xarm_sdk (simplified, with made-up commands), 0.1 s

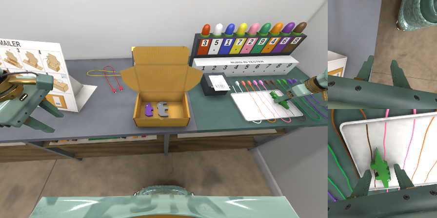R 557 -616 24, 25 5 -97, -23 97 -1, 52. L 339 323 184, 0 0 -100, -100 0 0, 40. Base. Head 0 54. Camera 178 0 470, 58 0 -81, 0 -100 0
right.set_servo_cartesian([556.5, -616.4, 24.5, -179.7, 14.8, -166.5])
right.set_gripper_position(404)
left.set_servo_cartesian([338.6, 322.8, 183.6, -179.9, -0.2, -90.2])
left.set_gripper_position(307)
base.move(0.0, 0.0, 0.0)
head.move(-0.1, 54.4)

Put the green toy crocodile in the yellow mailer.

right.set_servo_cartesian([556.9, -616.4, 23.9, -179.7, 14.8, -166.5])
right.set_gripper_position(95)
left.set_servo_cartesian([338.7, 323.0, 183.5, -179.9, -0.2, -90.2])
